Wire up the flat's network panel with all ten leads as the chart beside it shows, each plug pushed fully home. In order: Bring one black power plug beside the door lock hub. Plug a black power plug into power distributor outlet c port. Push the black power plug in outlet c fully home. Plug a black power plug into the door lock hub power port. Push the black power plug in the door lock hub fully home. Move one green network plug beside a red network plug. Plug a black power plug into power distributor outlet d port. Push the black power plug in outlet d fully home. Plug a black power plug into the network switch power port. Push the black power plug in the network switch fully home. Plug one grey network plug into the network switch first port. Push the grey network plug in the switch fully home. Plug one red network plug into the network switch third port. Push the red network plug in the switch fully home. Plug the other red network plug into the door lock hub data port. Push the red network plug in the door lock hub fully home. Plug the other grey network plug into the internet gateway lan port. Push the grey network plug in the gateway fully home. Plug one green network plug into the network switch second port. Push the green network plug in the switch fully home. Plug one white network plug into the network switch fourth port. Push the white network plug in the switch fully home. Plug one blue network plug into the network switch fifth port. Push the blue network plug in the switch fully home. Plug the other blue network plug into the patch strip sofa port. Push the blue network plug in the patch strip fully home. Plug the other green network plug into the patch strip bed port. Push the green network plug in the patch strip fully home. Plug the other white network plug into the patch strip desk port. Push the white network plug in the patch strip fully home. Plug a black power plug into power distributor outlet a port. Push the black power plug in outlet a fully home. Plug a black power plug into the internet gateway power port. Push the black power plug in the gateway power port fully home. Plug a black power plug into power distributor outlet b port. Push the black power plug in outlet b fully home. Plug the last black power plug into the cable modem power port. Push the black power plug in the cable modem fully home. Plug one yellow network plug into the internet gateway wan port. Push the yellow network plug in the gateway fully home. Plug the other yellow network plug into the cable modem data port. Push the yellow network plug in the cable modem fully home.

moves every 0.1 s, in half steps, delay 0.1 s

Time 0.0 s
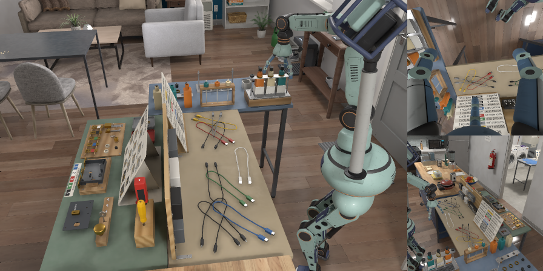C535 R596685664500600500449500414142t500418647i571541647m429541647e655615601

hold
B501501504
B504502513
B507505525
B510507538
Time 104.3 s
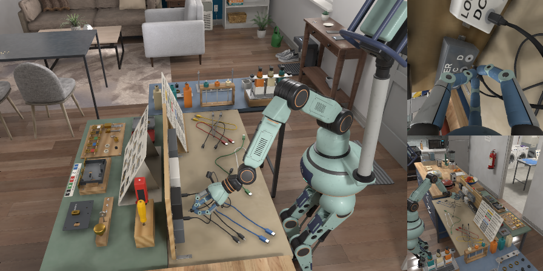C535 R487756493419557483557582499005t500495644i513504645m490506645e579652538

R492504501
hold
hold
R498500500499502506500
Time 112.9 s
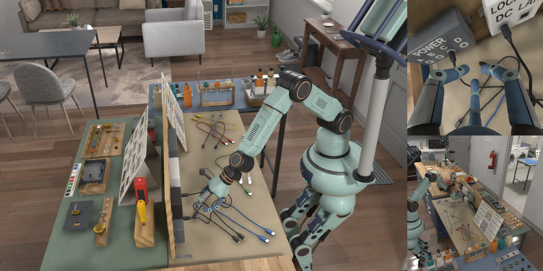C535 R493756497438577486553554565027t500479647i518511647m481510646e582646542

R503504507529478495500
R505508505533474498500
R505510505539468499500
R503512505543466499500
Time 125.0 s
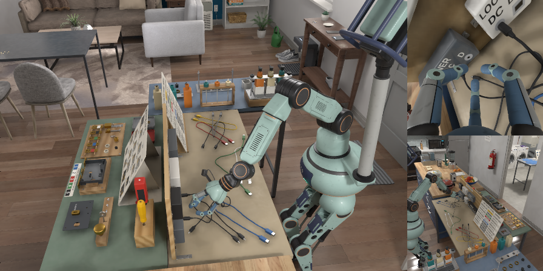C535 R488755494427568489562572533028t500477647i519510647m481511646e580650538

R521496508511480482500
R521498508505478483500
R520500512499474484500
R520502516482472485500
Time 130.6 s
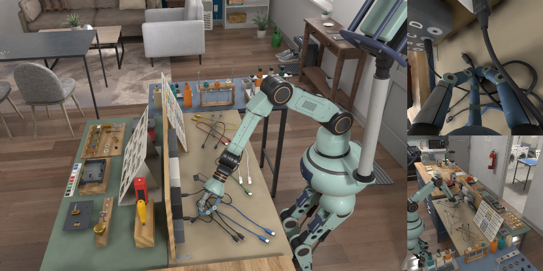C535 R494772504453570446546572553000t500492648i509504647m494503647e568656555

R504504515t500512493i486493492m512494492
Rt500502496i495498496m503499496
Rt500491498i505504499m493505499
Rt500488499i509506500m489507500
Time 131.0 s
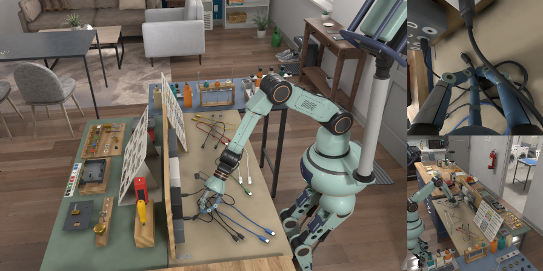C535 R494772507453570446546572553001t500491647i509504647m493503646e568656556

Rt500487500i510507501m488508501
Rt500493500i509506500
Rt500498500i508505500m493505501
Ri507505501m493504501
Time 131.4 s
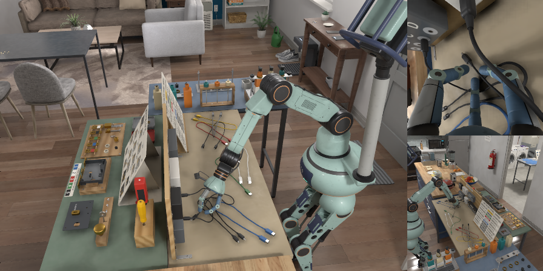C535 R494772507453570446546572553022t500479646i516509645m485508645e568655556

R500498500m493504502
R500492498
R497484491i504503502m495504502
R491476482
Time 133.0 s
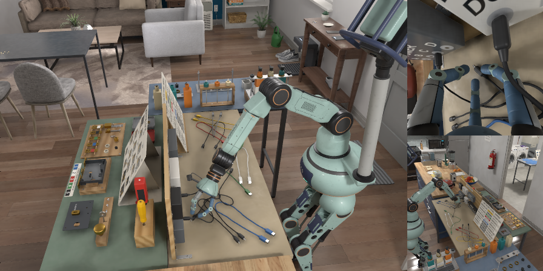C535 R486770500453568444544573552027t500479647i518510647m482511647e567658554

R498518498
R500510498
R500508500
Ri501502501m499502500
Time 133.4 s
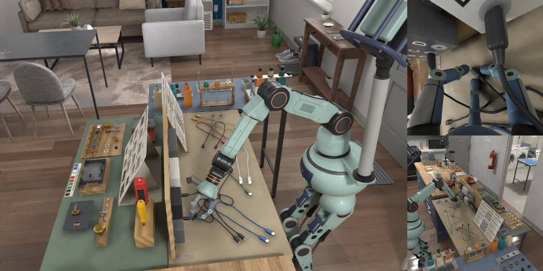C535 R486772500452568444544573552025t500479647i518509646m482509646e565661554

hold
Rt500505500i497501501m504500500
Ri497500501m504500501
Rt500505500i497500501
Rt500505500i496500501m504500501
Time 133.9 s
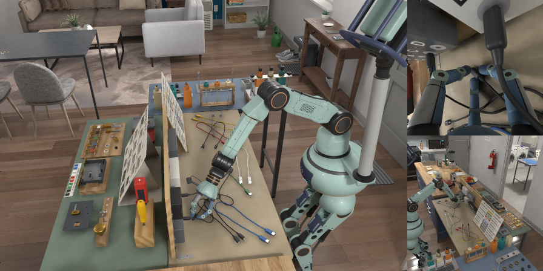C535 R486773500452568444544573552018t500483647i516507646m485507646e565661554

Rt500505500i496500501m505499500
Rt500505500i496499500m505499500
Rt500505500i500502500m501502500
Rt500505500
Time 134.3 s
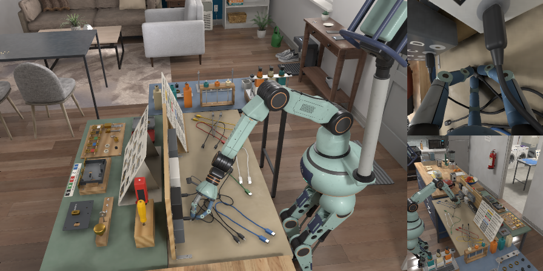C535 R486773500452568444544573552010t500489647i513505647m487505647e565661554

Rt500503500
Rt500503498i493498498m507498498
Rt500505497i490496496m510496496
Rt500505497
Rt500506497i490496496m510496495
Ri489496495m511495495
Rt500507496i488495494m513495494
Rt500508496i487495493m514494493
Rt500509495i486494492m514494492
hold
R500498498t500507496i487495493m514494493
R503496496
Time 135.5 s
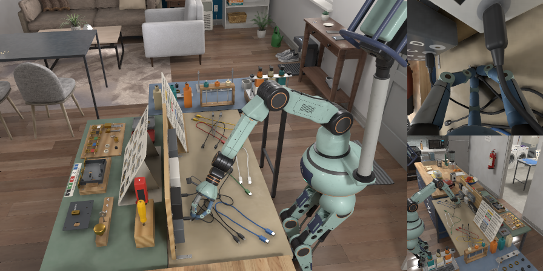C535 R486773500452568444544573552006t500493645i512505646m488504647e565661554

R505492495
R508486491
R512480488
R515478484
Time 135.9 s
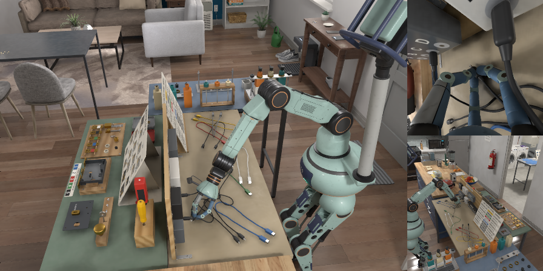C535 R487771499453568444544573552005t500494645i512505646m488504647e566660553

R513476486i487495494m513495493
R508474489498500500500
R505476493498512489500
R503480494501526480500
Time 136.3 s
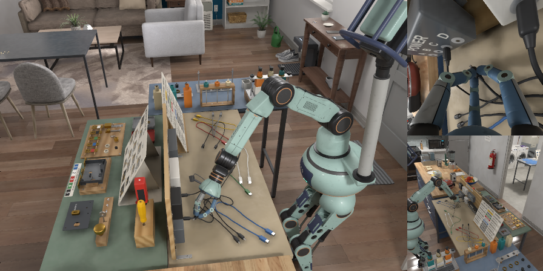C535 R489766496452568444544574551005t500494645i513505647m488504647e569656552

R503482494509536481500
R503486492517540487500
R501486494527538498500
R499486494533532510500
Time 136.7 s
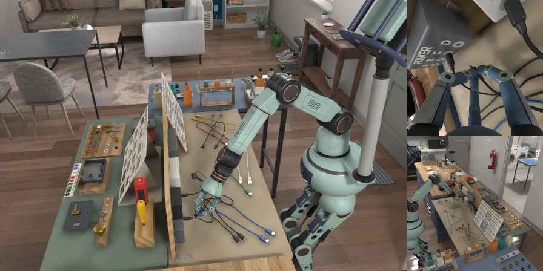C535 R490762495450577460565564541005t500494645i512505647m488504647e574651548

R501486494522536512500
R499486494504542511500
R499488496492544513500
R499488496487542516500
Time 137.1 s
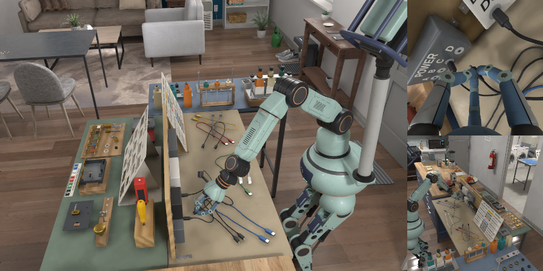C535 R489758495436576489571564527005t500494645i512505647m488504647e580651539

R491490494487534516500
R485496493488524512500
R483502495490514509500
R484504497
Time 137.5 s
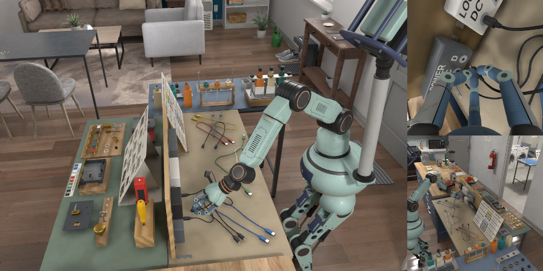C535 R486757494427568498568573505005t500494645i512505647m488504647e580654535

hold
hold
R500500500
hold
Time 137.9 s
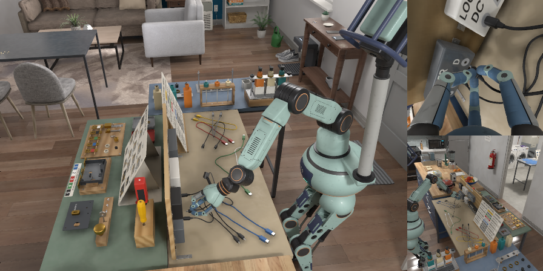C535 R485757494426567498567574503005t500494645i512505647m488504647e579654535

hold
R496498501499498506500
R492498501500496510500
R492500499501496508500
R492500499
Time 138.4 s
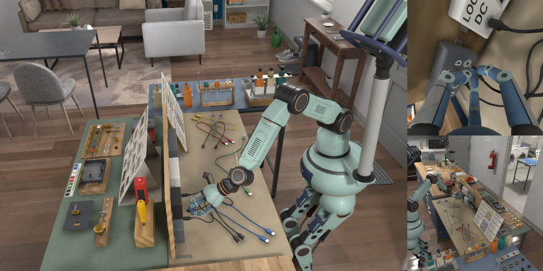C535 R484757494423564497564577505005t500494645i512505647m488504647e579655535

R492500499
R492500499
R492500499
R492500499t500505498i486495493
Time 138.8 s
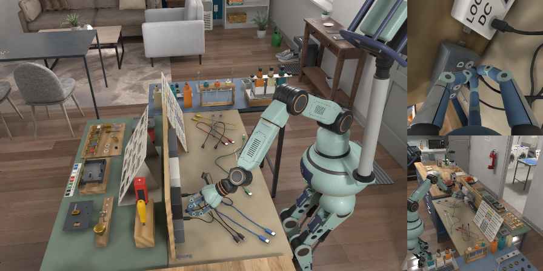C535 R482757493423563496563577505005t500494645i512505647m488504647e578656535

hold
hold
R496502501
R494502501t500508495i482491488m518492489
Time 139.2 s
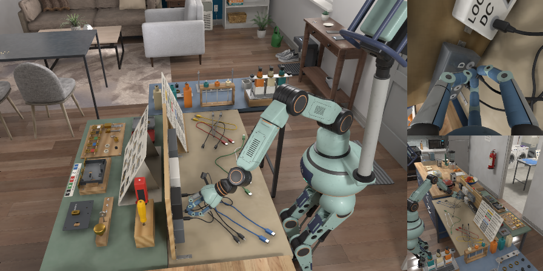C535 R481757493423563496563577505005t500495645i512505647m488505647e578656535

R492502501t500509495i480490487m520491488
Rt500509495m520490487
R492500501i480490487
R490500500
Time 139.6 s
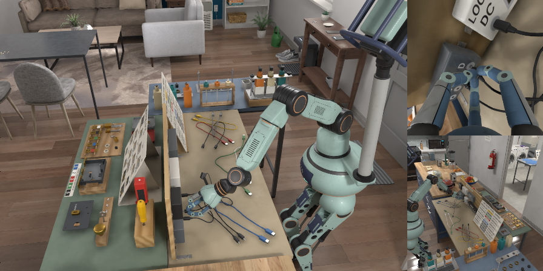C535 R481757493423563496563577505004t500496644i512505646m489505647e578657535

hold
hold
R490502500
R492502501t500505497i484493491m515493491
R496502501t500502499i494498497m505497497
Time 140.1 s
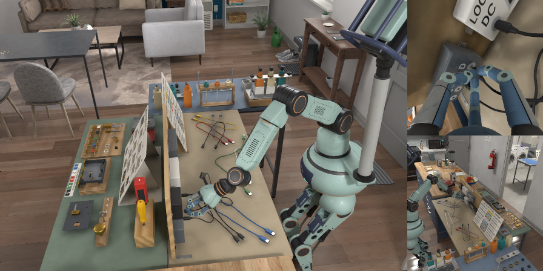C535 R480757493423563496563577505003t500496644i512504646m489505647e578657535

R502502502t500499500i501501500m499500500
Rt500497500i503502500m498501500
R504500501t500495500i503502500m497502500
R522496504
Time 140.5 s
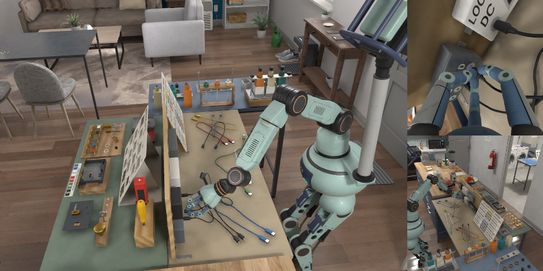C535 R481757493423563496563578505008t500494644i515506647m486506647e578657535

R540494505
R530494503t500496501i499500500m500501500
R510498500t500495502i498500500
Rt500495502i498501500
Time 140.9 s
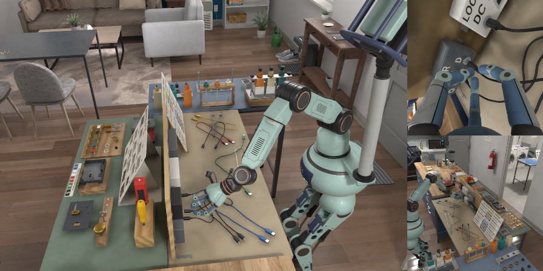C535 R487756494422563496563578505014t500489645i516507647m485508647e580653535

Rt500496501
Rt500503501i495498500m505497500
R498500502
R494500501m506497499
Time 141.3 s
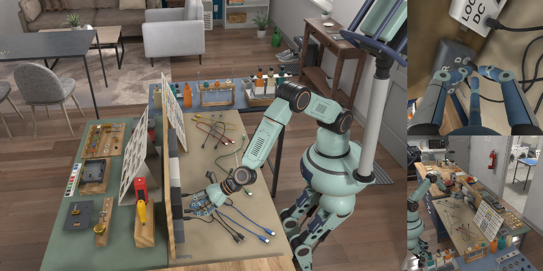C535 R486756494423563496563578505012t500487647i512507647m487507647e580653535

R494500501t500505500i495498500m506497499
R496502499t500505500i495498500m505498500
R496504499t500505500i495498500m504498500
R496506499t500501499i499499499m501499499
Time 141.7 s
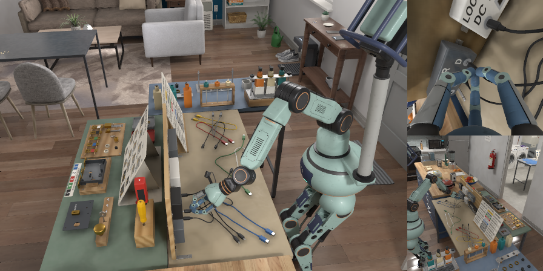C535 R485756494423563496563578505001t500492647i508505647m493504647e580654535

R494502499t500505498i494496497m506496497
R490498498
R488494498t500505498m506496497
R484492497
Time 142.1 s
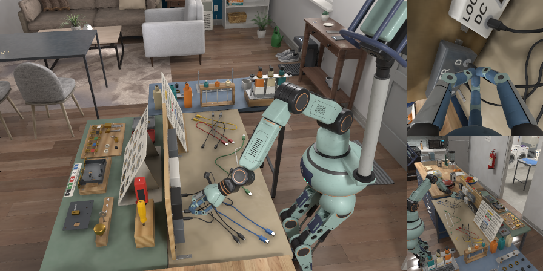C535 R484756494423563496563577505000t500494647i508505648m493506647e579655535

R480492499
R480494499i493495496
R478496498
R478496500
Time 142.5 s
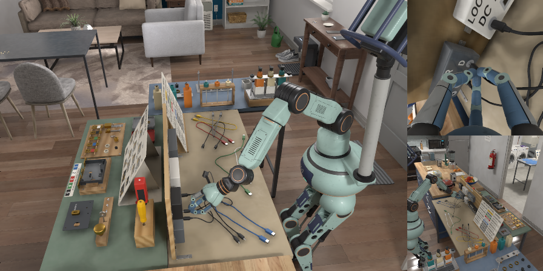C535 R483755493423564496564577505001t500495646i508507648m493508648e579655535

R478498500
R480498501
R480498501t500504498i490491494m509491495
R480498501t500504498
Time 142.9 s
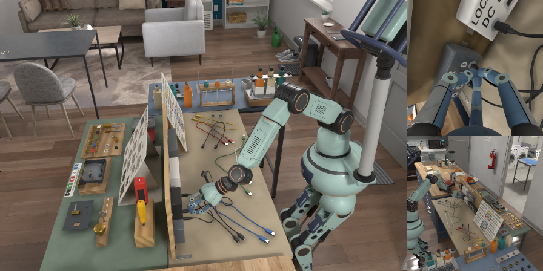C535 R482755493423564496564577505002t500496646i508509648m493509648e579655535

Rm509490494
hold
R480500501t500501500i493491496m506491496
Rt500500499
R482500501t500500499
R492502501500500502500t500503498i490489493m509489494
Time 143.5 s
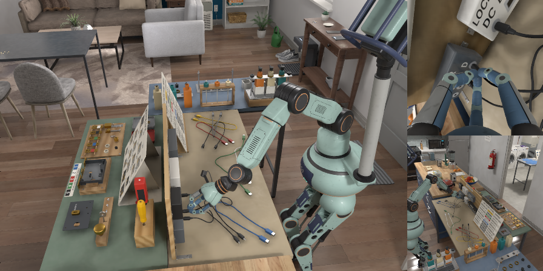C535 R482754493423564496564577505003t500497645i508510648m493510648e579655536

R502504500500500500500t500503499i490490494m510490494
R508502501t500498500i495493495m505493496
R510500502t500491501i502499498m497498498
R510496502t500486501i508503499m492502499
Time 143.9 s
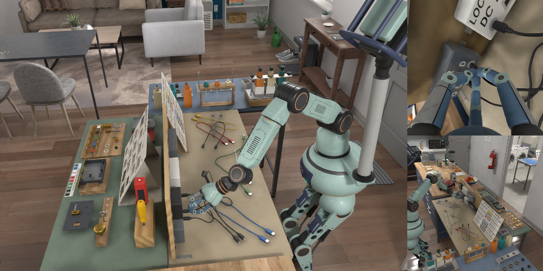C535 R483755493424564496564576505000t500495645i507505647m493506647e579654536

R510492502i508504500m491504500
R512488500
R516484501
R522480504500504500500
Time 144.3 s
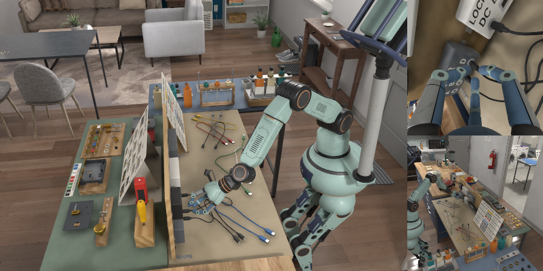C535 R486752494423564496564577505020t500482646i515509647m484509647e581651536

R529474509500510500500t500497500i503502500m497502500
R542466517500524498500
R552464529500538498500t500497500m498501500
R553474546498550498500
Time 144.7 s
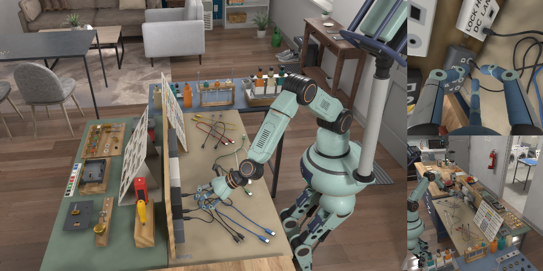C535 R495745498424564509564576494026t500479646i518510647m482511647e588645536

R547486559498558498500
R538496565500560498500
R531502566500562498500
R527506566500562498500
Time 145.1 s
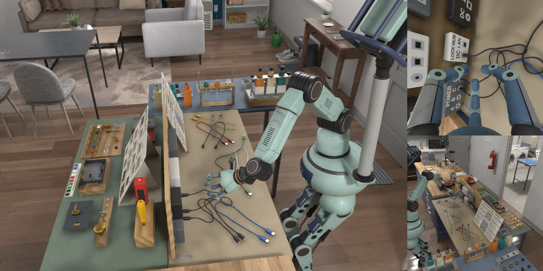C535 R504743513435565539556576466027t500479646i518511647m482511647e589644535

R525506565501560496500
R524504563498562498500
R522506561498562498500
R522506563500560498500
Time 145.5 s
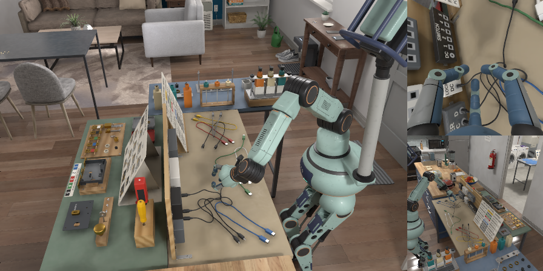C535 R511744527460567563536574444027t500479646i518511647m482511647e585648534

R521508567500560498500
R521510567498560500500
R523516567498560500500
R524520571500560500500
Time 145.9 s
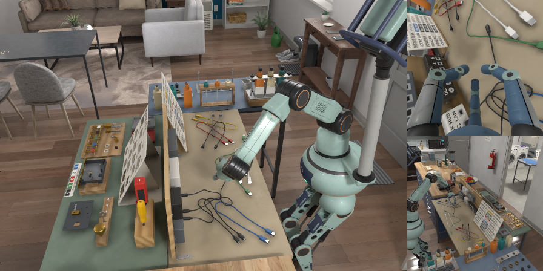C535 R517747542492568573508574433027t500479646i518511647m482511647e578653538

R524528571500560500500
R523540569498556500500
R521550565498550500500
R518550552500534500500
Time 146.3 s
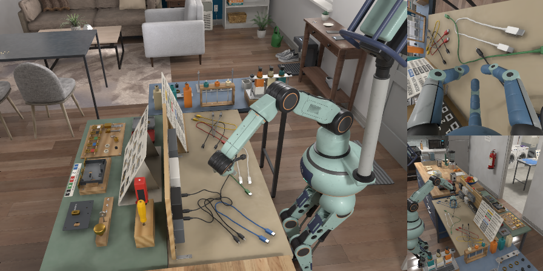C535 R523755557522568570479573435027t500479646i518511647m482511647e570659545

R512546535500518500500
R509534520
R506526511
R503514507
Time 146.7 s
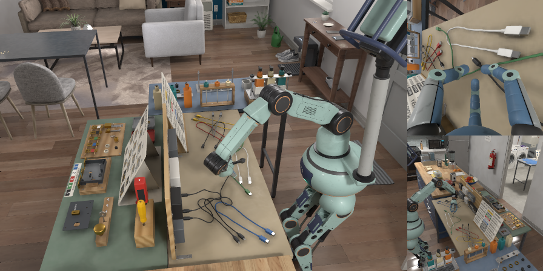C535 R525763562528568568474573437027t500479646i518511647m482511647e567663547

hold
hold
hold
R504500511498504500500
R510500524496508499500
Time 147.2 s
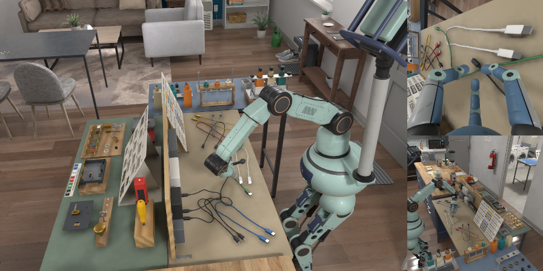C535 R525764563528568568474573437027t500479646i518511647m482511647e567663548

R515506533496510501500
R514514535496510501500
R512520526496510501500
R507522515498508502500
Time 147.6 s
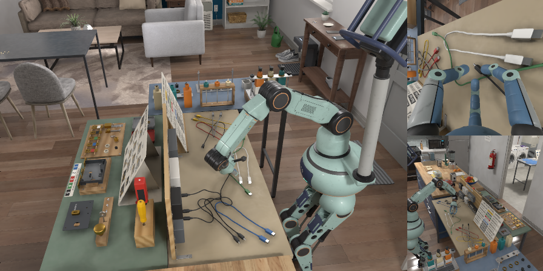C535 R528765569532570564469571437027t500479646i518511647m482511647e566661552

R503520509498506502500
R502516502498504502500
R502512500
R502512498500502500500
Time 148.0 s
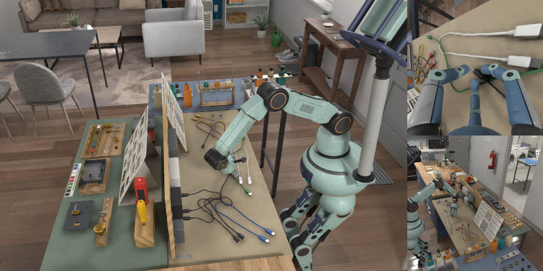C535 R529770571534572561465569437027t500479646i518511647m482511647e565662554

R505510497
R507508497
R507506497
R506506499m501502500
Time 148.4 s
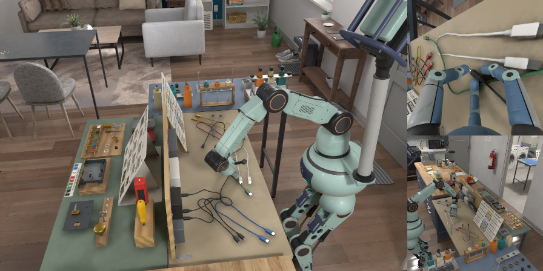C535 R530772571534572560464569437026t500479646i517510646m481509647e564663553

R506506499i502502501
R504506499i503502501m502504500
Ri504503502
Rt500505500i499501502m506502501
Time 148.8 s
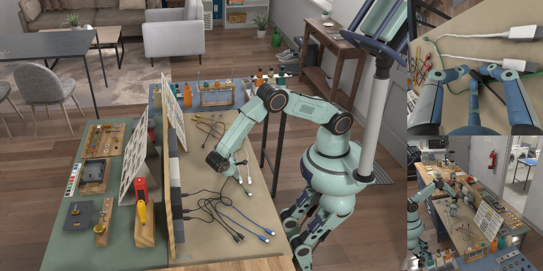C535 R531772570534572560464569437024t500479646i516508645m480507646e565663553

Ri498500501m505501500
Rt500505500i497500501m505501500
Rt500505500i496499501m506500500
R502504502t500505500
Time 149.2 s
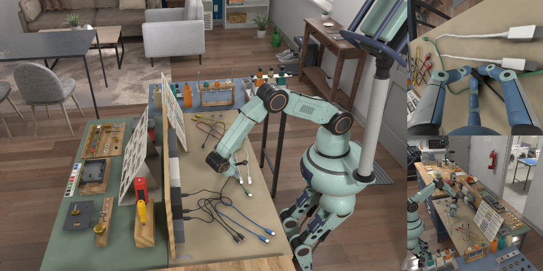C535 R531772570534572560464569437017t500483646i514506646m484506646e565663553

Rt500505500i496499500m505501500
Rt500505500i501502500m500503500
Rt500505500i501503500
Rt500502499i495500499m506501499
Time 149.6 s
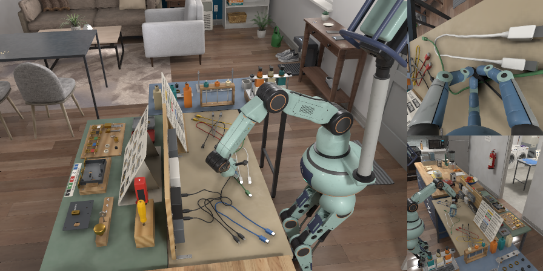C535 R531772570534572560464569437011t500489647i512505647m486505647e565663553

Rt500505497i491497497m510498497
hold
Rt500505497i490496496m511497496
Rt500506497i489496495m511497495
Rt500506497i488495494m512497494
Rt500507496i487495493m513496493
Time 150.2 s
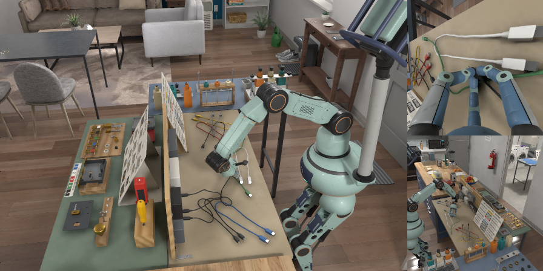C535 R531772570534572560465569437007t500491646i511504647m487504646e565663553

Rt500508496i486494493m514496493
R502500502
R502496502
R502492502t500506497i487495493
R500486502
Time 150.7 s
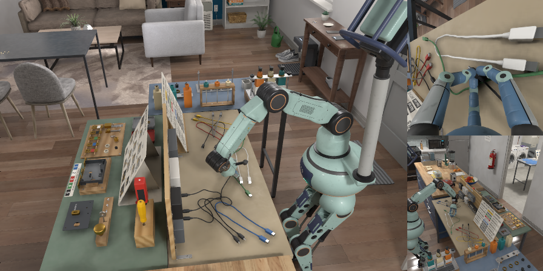C535 R531772570534572560465569437005t500494644i511504647m487504646e565663553

R500476502
R500470500
R500468500m513496494
R498464498500496500500i488495493
